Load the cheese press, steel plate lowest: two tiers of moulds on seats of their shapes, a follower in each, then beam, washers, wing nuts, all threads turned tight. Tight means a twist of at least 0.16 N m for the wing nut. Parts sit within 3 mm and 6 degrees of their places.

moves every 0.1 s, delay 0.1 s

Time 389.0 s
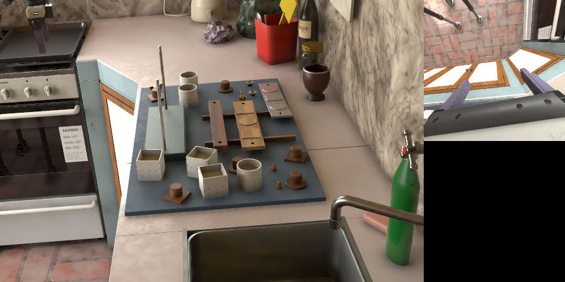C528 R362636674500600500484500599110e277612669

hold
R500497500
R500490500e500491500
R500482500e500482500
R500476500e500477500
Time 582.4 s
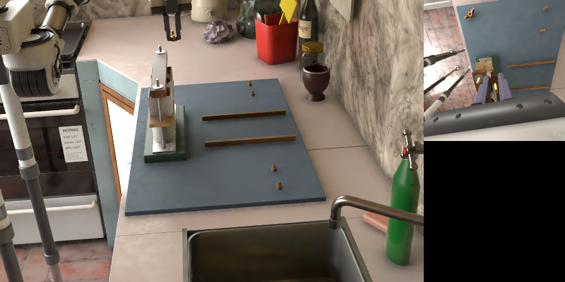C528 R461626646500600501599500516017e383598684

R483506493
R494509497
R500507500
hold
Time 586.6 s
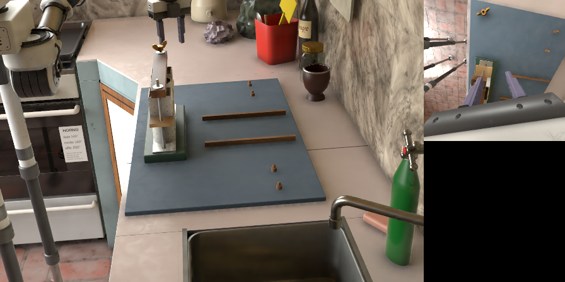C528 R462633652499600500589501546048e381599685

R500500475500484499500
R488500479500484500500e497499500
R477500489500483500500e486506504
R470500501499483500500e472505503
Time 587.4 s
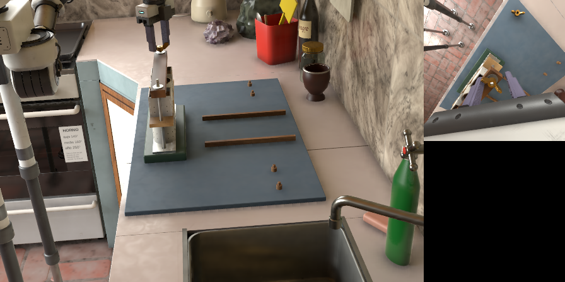C528 R451633647501600500556500583048e370597684

R511500522500484501500e501494498
R521501513500484500500e514491497
R526500502500484500500e523494499
R525500491501483500500e528500501
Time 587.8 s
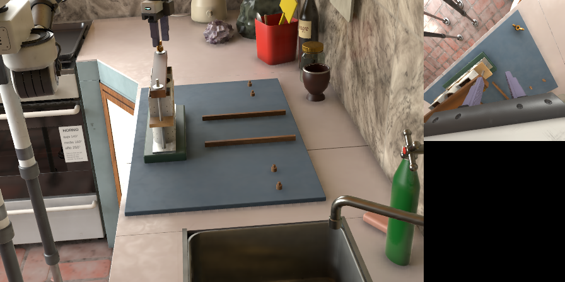C528 R454633656500600500535500594048e370595683

R517500482501483500500e523500501
R505501476500484500500e512499500
R491500476500484499500e500505502
R477500480500484499500e486506502
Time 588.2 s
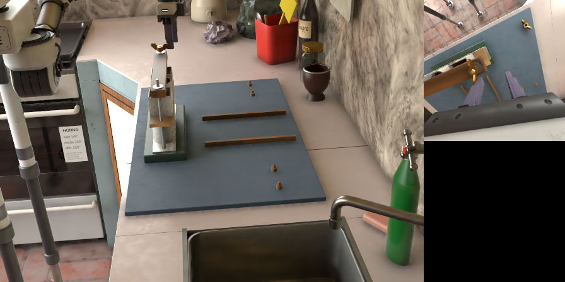C528 R461633649499600500511500599048e379595683

R468500489499484500500e473501500
R465500499499484500500
R469500509500484500500
R479500518500484501500
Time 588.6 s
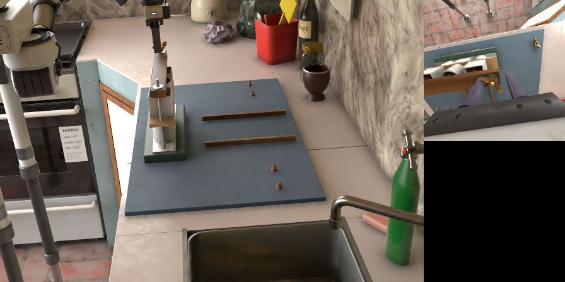C528 R449633645501600500486500599048e369596684

R493501523500484501500
R507501524500483501500e497493496
R518500519500483500500e511494499
R526499510500484500500e524501504
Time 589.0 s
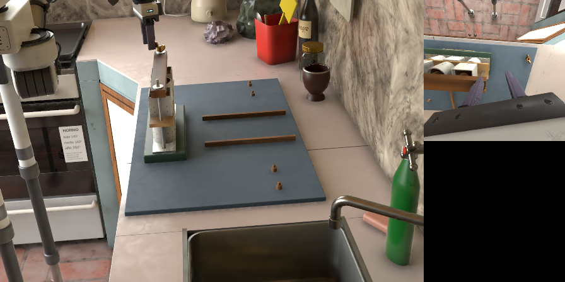C528 R445633653500600500463500593048e361595682

R525500499500484500500e527502504
R519501486500484500500e523499502
R508500476500484500500e516501502
R496500470500484500500e506499500
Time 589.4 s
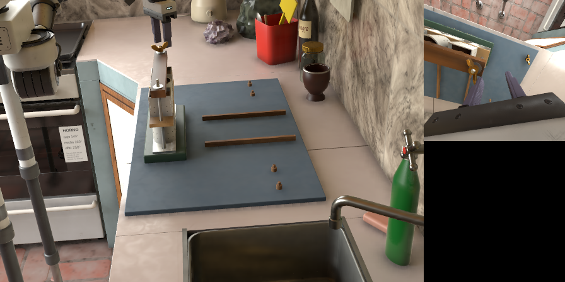C528 R455633653500600500441500581048e371595683

R484501471500484499500e496502500
R474501476500483500500e488507502
R471500486500483500500e480506501
R473500499500484500500
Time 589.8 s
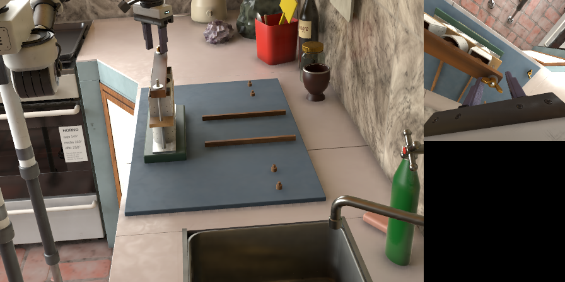C528 R447634641500600500421500562048e368597684

R479500512499484500500
R489500522499484500500
R501500526500484501500
R512500525500484501500
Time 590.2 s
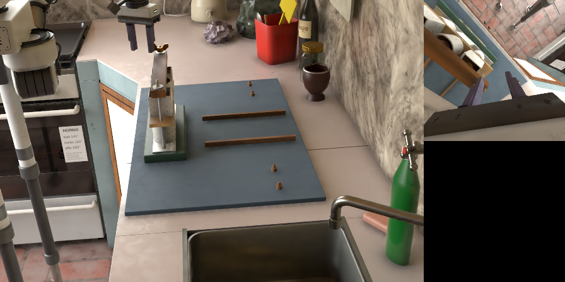C528 R441634647500600500409500541048e359597683

R520500516500483500500
R524500503500483500500e522497503
R521500488501484500500e524499504
R513501475501484499500e523502503
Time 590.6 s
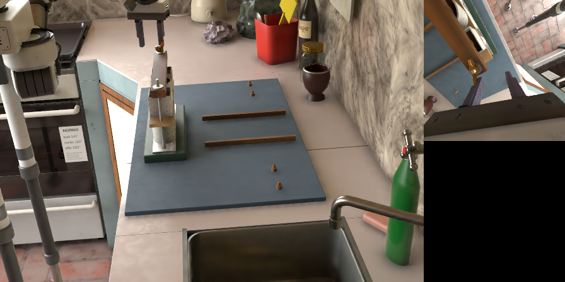C528 R449633651500600500401500517048e367595683

R508501475500487499500e520504503
R508500486e515503502
R507500496500499500500e510501501
Re504500500
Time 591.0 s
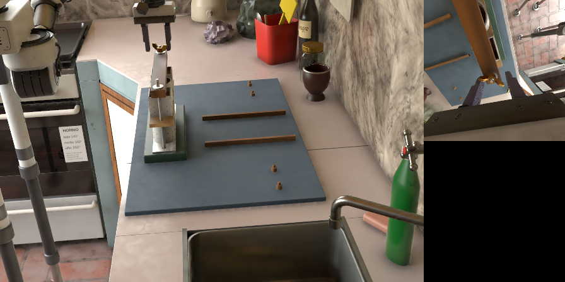C528 R452634643500600500400500503048e373596684

hold
R500500500500500500462
hold
hold
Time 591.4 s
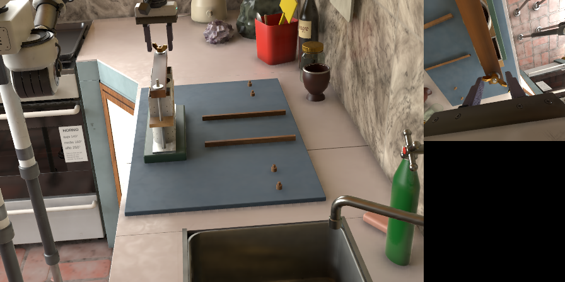C528 R453634643500600500400500503048e374596684

hold
hold
hold
hold
